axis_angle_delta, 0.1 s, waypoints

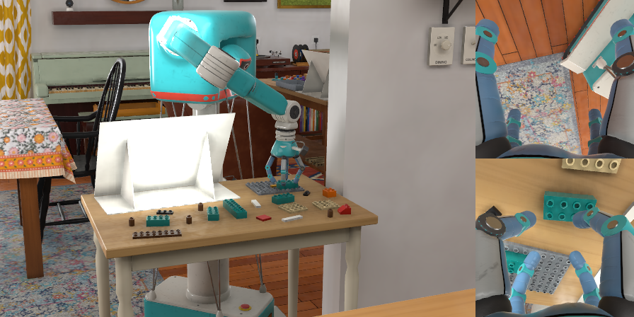R 395 -257 806, 0 -1 -100, -97 -26 1, 54, tips 0 -34 123, 33 0 123, 0 33 123, -33 0 123. L -131 349 477, 7 -3 -100, 97 -22 8, 126, tips 0 73 123, 73 0 123, 0 -73 123, -73 0 123. Base. Camera 1049 -2120 1339, -39 89 -23, 92 40 0

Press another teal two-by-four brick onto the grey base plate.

right position: 0.4 -1.4 -0.2; rotation: 0.01 0.01 -1.00 3.8; gripper: 5.6; thumb: 0.0 -0.1 0.0; index: 0.2 0.0 0.0; middle: 0.0 0.2 0.0; ring: -0.2 0.0 0.0
left position: 0.0 0.0 0.1; rotation: -0.12 0.80 -0.58 0.2
base: 0.0 0.0 -0.1
